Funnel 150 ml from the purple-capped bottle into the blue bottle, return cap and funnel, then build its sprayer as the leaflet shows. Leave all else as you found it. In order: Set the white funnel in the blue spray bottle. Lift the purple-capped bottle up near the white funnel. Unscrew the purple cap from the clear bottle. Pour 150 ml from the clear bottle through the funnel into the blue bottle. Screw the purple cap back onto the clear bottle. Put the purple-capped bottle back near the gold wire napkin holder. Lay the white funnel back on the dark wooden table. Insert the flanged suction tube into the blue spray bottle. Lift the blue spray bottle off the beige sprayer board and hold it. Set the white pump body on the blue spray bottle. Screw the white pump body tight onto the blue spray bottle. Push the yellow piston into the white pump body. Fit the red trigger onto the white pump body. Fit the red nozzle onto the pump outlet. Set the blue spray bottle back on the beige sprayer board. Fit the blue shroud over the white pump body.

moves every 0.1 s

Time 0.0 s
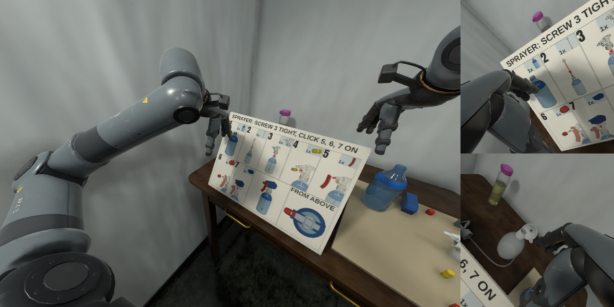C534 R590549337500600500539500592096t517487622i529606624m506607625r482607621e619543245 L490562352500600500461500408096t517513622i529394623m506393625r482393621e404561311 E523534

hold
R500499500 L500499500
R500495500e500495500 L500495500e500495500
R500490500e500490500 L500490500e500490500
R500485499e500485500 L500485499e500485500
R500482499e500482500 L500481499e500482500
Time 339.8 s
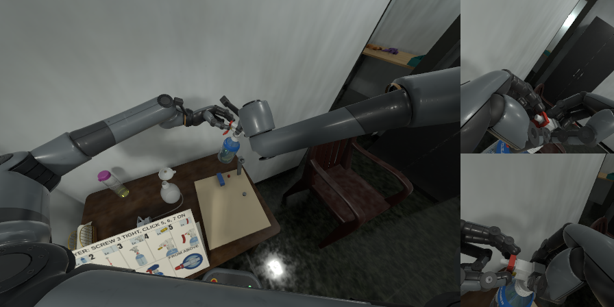C549 R508596361460586530561501579011t515534623i525561625m506563625r487554620e588522292 L498594365587532463461500408020t517473623i525434624m506437624r487460566e393570290 E506549

Lt500497500i500504500m500504500
Lt500496500i500504500m500504500
Lt500496500i500504500m500499500
Rt506530486i498480491m500488495r500500501 Lt500501500i500505500m500499500
Lt501490497i500505498m500505497r500500499
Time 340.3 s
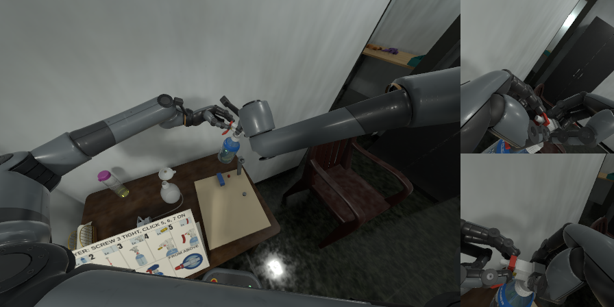C549 R508596361460586530561501579011t515534623i525560625m506563625r487554621e588522292 L498594365587532463461500408016t516471624i525439625m506438625r487460566e393570290 E506549

Lt503479492i499510496m500512495r500500497
Lt504469487i499513494m500515493
Rr500502500 Lt504471488r500500497
Lt503472489i499514495r500500497
hold
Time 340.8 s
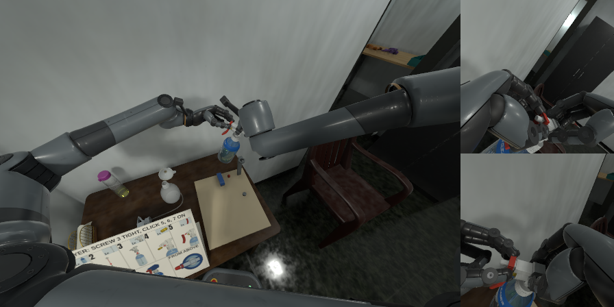C549 R508596361460586530561501579011t514534622i525560625m506563625r487556621e588522292 L498594365587532463461500408012t517468623i525439624m506440624r487460562e393570290 E506549

Rt507529487i498481492m500489496r500495498 Lr500500497
L502501499
L504501498r500500497
Rm500488496r500499500 L507502497
L508502496
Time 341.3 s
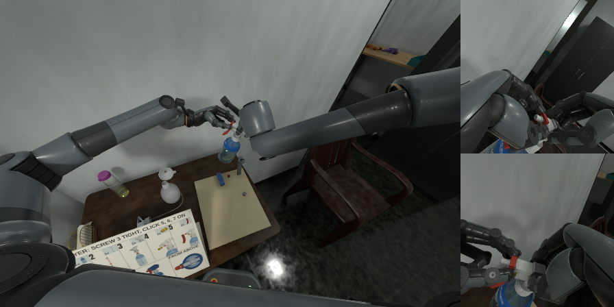C549 R509597361460587530561501579011t515534622i525560625m506564625r487553621e589522292 L499594365587532463461500408012t516468623i525439624m506440624r487460558e393570290 E506549

R498498500501500501500 L508503495r500499499
Rr500501500 L509503495
L509504494
L509504494r500499499
Rt509529487m500487495r500497499 L509504494
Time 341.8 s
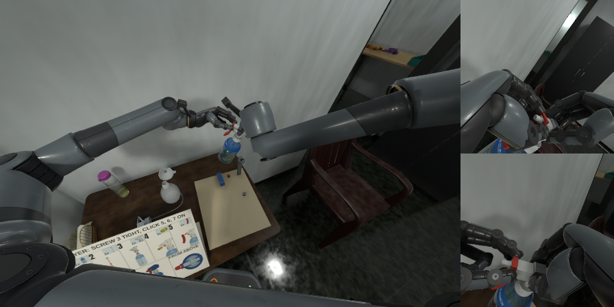C549 R510597361460587531562501578011t513535622i525560625m506564626r487556621e589522292 L501595365587532464461500408012t516468623i525439624m506441623r487458557e393570290 E506549

L509503494499501500500
R494495500
Rt506527489r500496498
hold
hold
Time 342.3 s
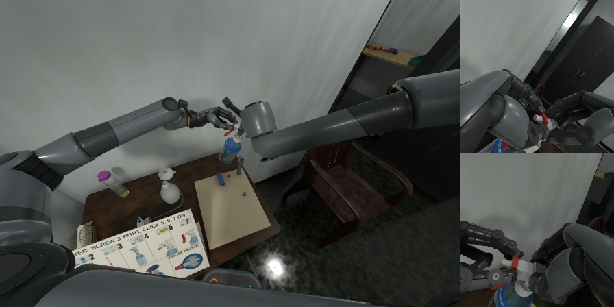C549 R510597361460587530562501578011t513534622i525560625m506564626r487555621e589522292 L501595365587532463461500408011t516468623i525440624m506441623r487458557e393570291 E506549

hold
L505502495
L503501496
L501500497
R494496500 L498499499
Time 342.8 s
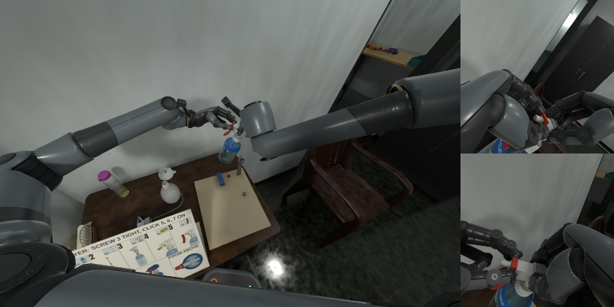C549 R509597361460586531562501579011t513534622i525560625m506564625r487554621e589522292 L500594365587532463461500408012t516468623i525440624m506441623r487458557e393570290 E506549

L496499500
Rt507528488i499482492m500488495 L495498501
L495498501
L495498501
hold
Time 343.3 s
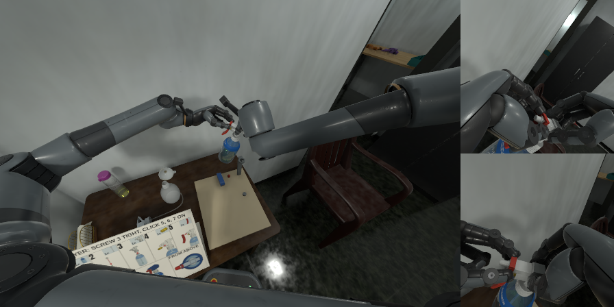C549 R508596361459586531561501579011t515534623i525560625m506563625r487552620e588522292 L498594365587532462461499408012t516468623i525439624m506440624r487458557e393570290 E506549

Rm500489496r500500501 L498499501
hold
hold
Lt505472488m500513494r500499500
Rr500502500
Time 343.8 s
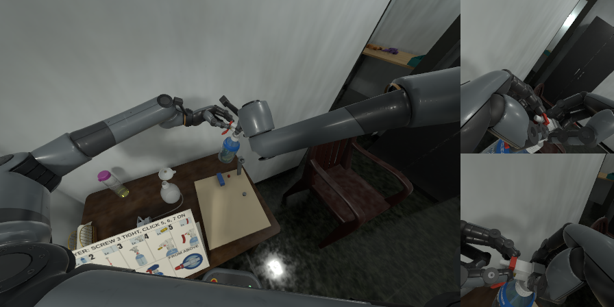C549 R508596361459586531561501579011t515534623i525560625m506563625r487553621e588522292 L498594365587532462461499408012t516468623i525439624m506440624r486458557e393571290 E506549

Lt503484495i499508497m500508497
Lt500499500i500501500m500501500r500501500
Rt505529488m500490497r500498499 Lt499501500i500499500m500499500
Rr500496498 Lt500501500i500498500m500498500
Lt500501499i500498499m500498499
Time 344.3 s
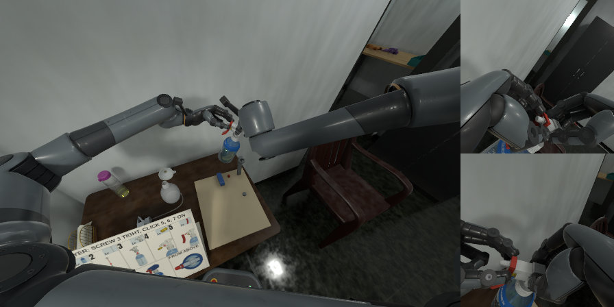C549 R508596361460586531561501579011t514534623i525560625m506564625r487553620e588522292 L497594366587532463461499408016t516471623i525437624m506438624r487458557e393571290 E506549

Lt500502500i500497500m500498500
Lt500506500i501493500m500493500r500501503
Lr500501505
Rm500489496r500499500 Lr500501505
Lm500497500r500501506
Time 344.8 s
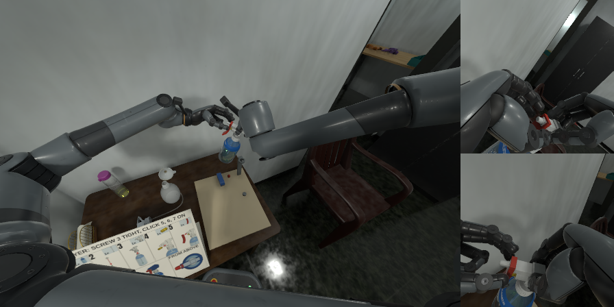C549 R508596361460586531561501579011t514534623i525560625m506564625r487553620e588522292 L497594366587532462461499408029t516476623i526430624m506431624r487460562e393570289 E506549

L495497502r500500505
L483493507r500500504
L478492508
L487495504r500500501
L496498501
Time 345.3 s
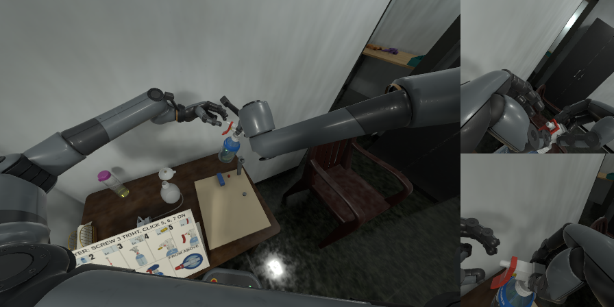C549 R508596361460586531561501579011t514534623i525560625m506564625r487553621e589522292 L491591368587532463461499408030t516477623i526430624m506430624r487460566e392570288 E506549

hold
hold
hold
hold
hold
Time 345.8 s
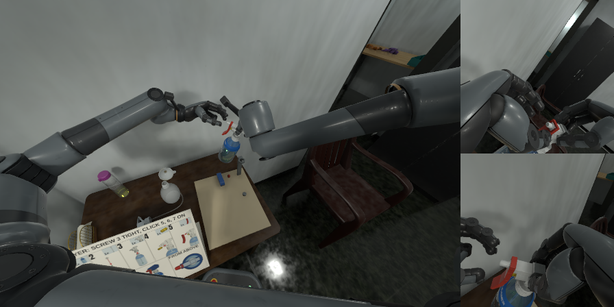C549 R508596361460586531561501579011t514534623i525560625m506564625r487553621e588522292 L491591368587532462461499408030t516477623i526430624m506430624r487460566e391570288 E506549

hold
hold
L493497503t501501500i500499500m500499500
R502499501 L487494505500500501500e498493500
R507497507 L488491502499499506500
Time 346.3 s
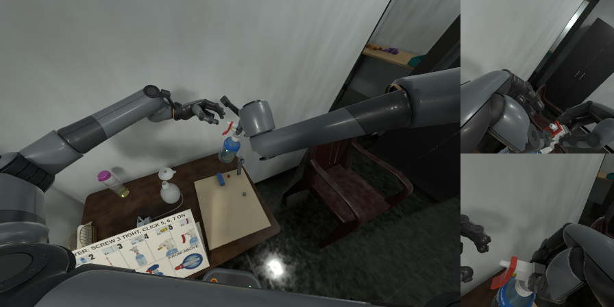C549 R509596362459586531561501579011t514534623i525560625m506564625r487553621e589522292 L487590370587533463461498408032t517477623i526429624m506429624r487460566e391569288 E506549

R514494514 L494492498498499512500
R524486519 L501500494498499516500
R531476521e514489485 L506511493499498518500
R528464516 L508523494500498518500
R520455510 L508533495500499518500
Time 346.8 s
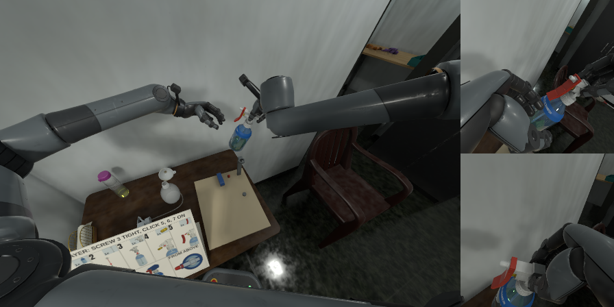C549 R521585371459586531561501579011t514534623i525560625m506564625r487553621e594518286 L488597367574557463466485407032t517478623i526429624m506429624r487460566e389557289 E506549

R512451507 L507542497501499518500
R507453507e500482486 L507547498503499518500
R503461507 L507550500504499517500
R502471506 L508551501504499516500e514508513
R502485503 L508552501505499515500e516511514
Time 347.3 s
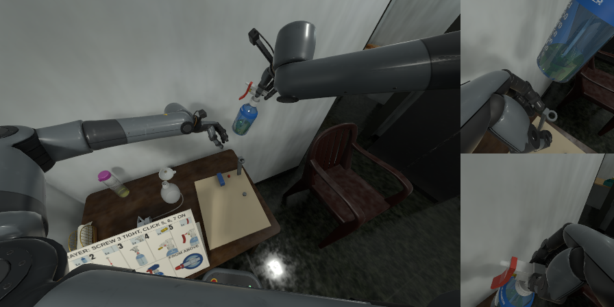C549 R524564375459586531561501579011t514534623i525560625m506563625r487553621e596511280 L491623367553579468473479406032t517478623i526429624m506429624r487460566e396558296 E506549

R501495501 L508553502506499514500
L508553503506498514500
L507552504507498514500
L506553504508498514500
L506553505508497514500
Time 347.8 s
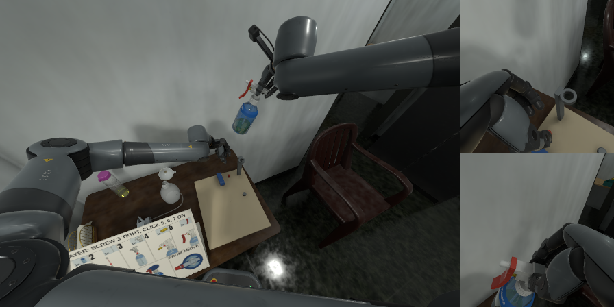C549 R524564375460586531561501579011t514534623i525560625m506564625r487553621e596510280 L494652369531593479480485403032t517478623i526429624m506429624r487460566e406571302 E506549

L507553507508497514500
L507552508509497515500e532534503
L507552509510496515500e536533501
Rt506529487i499482493m500490497 L507549510510496514500e539533498
L505540509509496512500e536528496
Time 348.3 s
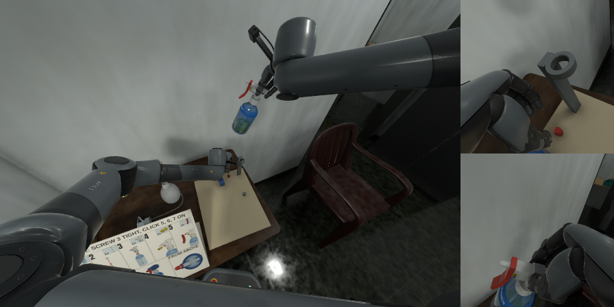C549 R524564375460586531561501579011t514534623i525560625m506564625r487553621e596510280 L497679375506600495488496401032t517478623i526429624m506429624r487460566e424588303 E506549

R500499499 L503529507507497509500
L501516504
L499506500501499501500
hold
hold
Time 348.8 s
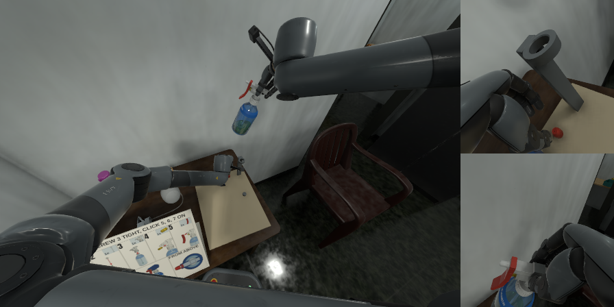C549 R524564375460586531561501579011t514534622i525560625m506564625r487553621e596510280 L497684377500600500490500400032t517478623i526429624m506429624r487460566e432594302 E506549

hold
hold
hold
hold
L500506499
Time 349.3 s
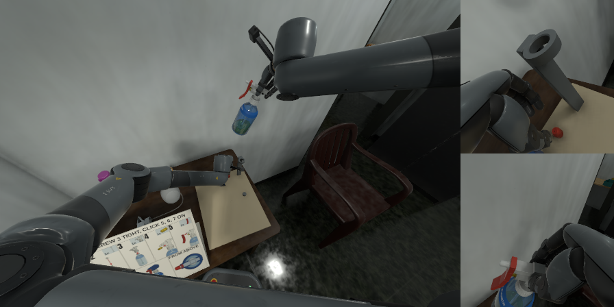C549 R524564375460586531561501579011t514534622i525560625m506564625r487553621e596510280 L497685377500600500490500400032t517478623i526429624m506429624r487460566e432594302 E506549

L500513498
L500520496
L500523496
L499522497
L500517499
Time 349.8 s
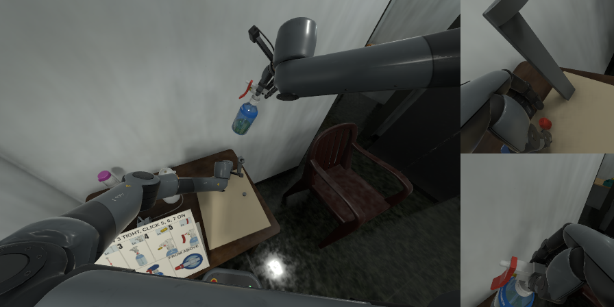C549 R524564375460586531561501579011t514534622i525560625m506564625r487553621e596510280 L497695375500600500490500400032t517478623i526429624m506429624r487460566e437599299 E506549

L500512500
L500509500
hold
L500501499
hold
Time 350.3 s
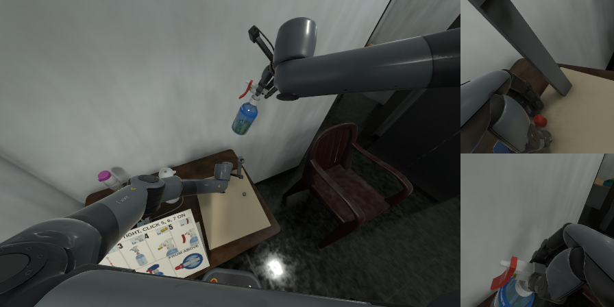C549 R524564375460586531561501579011t514534622i525560625m506564625r487553621e596510280 L497698376500600500490500400032t517477623i526429624m506429624r487460566e440601298 E506549

Li500499500
Lt500496500i500501500m500502500r500500499
Lt501490499i500504500m500505499r500500497
Lt502481496i499508499m500509498
Lt503474492i499512497m500512496r500500497
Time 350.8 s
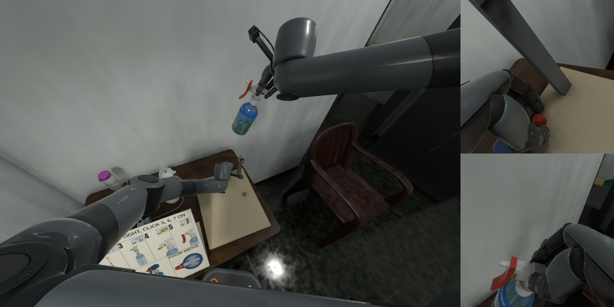C549 R524564375460586531561501579011t514534622i525560625m506564625r487553621e596510280 L497698376500600500490500400015t518466621i525434624m506435623r487460564e440601298 E506549

Lt502478493i499511497m500511497r500500497
Li499510497m500508497
Lm500507498r500500497
Lt501487496i499510498m500508498r500500497
Lt501486495i499510498
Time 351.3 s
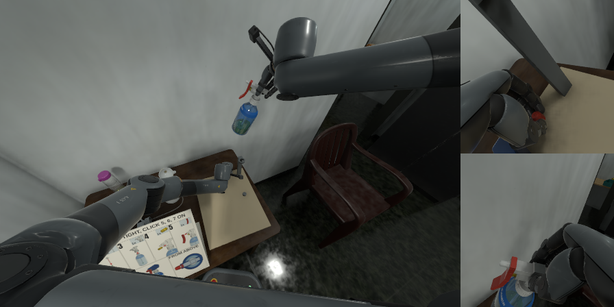C549 R524564375460586531561501579011t514534622i525560625m506564625r487553621e596510280 L497699376500600500490500400006t518461621i525437623m506440623r487460559e440602298 E506549

Lt502485494i499511497m500508497r500499498
Lt502483494i499512497m500509497r500499498
hold
L500498499
L500495499t502482492m500509496r500499499
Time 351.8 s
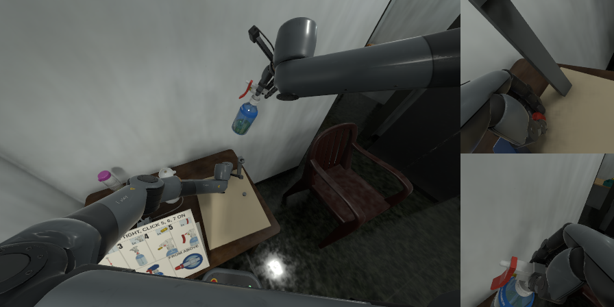C549 R524564375460586531561501579011t514534622i525560625m506564625r487553621e596510280 L497698375500600500490500400005t518461622i525438624m506440624r487459557e440601298 E506549

L500489500e492492506
L499483501
L497474497498497497500
L492465491495492493500
L489457488493489491500e461479504
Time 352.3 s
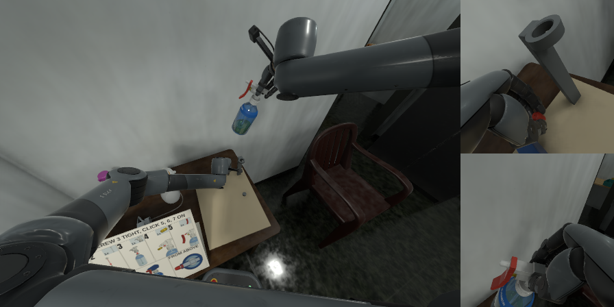C549 R524564375459586531561501579011t514534622i525560625m506564625r487553621e595510280 L495685373507600496498496400005t518461621i525438624m506440624r486458556e429596300 E506549

L487454488491488490500e461476502
L486451490491488489500e463475500
L486450492491488489500e465475497
R498504498500499500500 L486449494491488489500e469475496
R494512496499496499500 L486448495491488488500e472474495
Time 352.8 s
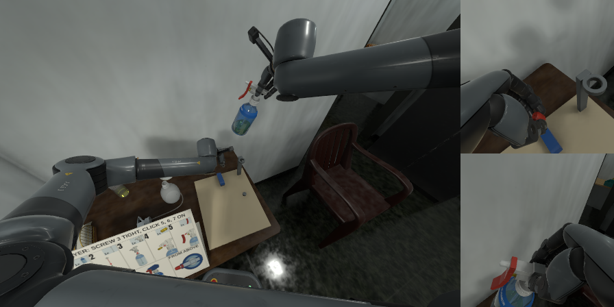C549 R524565374459586530560501580011t514534622i525560625m506564625r487553621e596510280 L489658368529594485518480404005t518461621i525438624m506440624r486458556e410583299 E506549

R489524493499492498500 L486447496490488488500
R485534491499489497500 L486447498490488489500
R484540490498488497500 L486447499490488489500
R484542491498489498500e496514512 L486448500490488489500
R484543491499490498500e494514513 L487449501490488489500
